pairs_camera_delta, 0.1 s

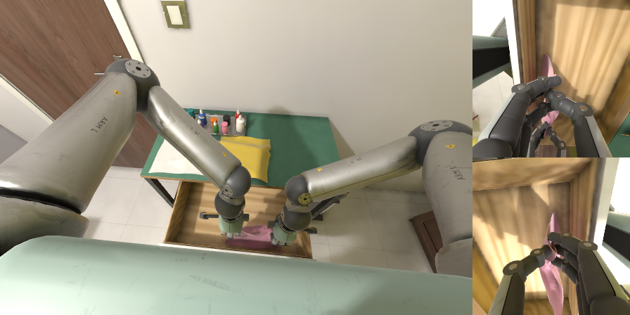R 159 286 667, 0 56 83, -10 82 -56, 1, tips 0 -8 144, 23 5 145, 0 10 147, -23 5 145. L -14 244 635, 1 57 82, 10 -82 56, 0, tips 0 -3 140, 23 6 141, 0 -16 149, -23 7 141. Base. Head 5 56. Camera 1491, 0 -56 -83

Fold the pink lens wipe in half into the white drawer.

R: position x=+1 y=-4 z=+17 rotation rx=+0.4 ry=-0.1 rz=+0.1 grip=-1 thumb thumb_x=+0 thumb_y=+5 thumb_z=-2 index index_x=+0 index_y=+0 index_z=+0 middle middle_x=+0 middle_y=-5 middle_z=-2 ring ring_x=+0 ring_y=+0 ring_z=+0 | L: position x=+1 y=-5 z=+18 rotation rx=+0.9 ry=+0.0 rz=+0.0 thumb thumb_x=+0 thumb_y=-13 thumb_z=-9 index index_x=+0 index_y=+0 index_z=+0 middle middle_x=+0 middle_y=+23 middle_z=-10 ring ring_x=+0 ring_y=-1 ring_z=+0 | base forward=+0 left=+0 turn_left=+0.0
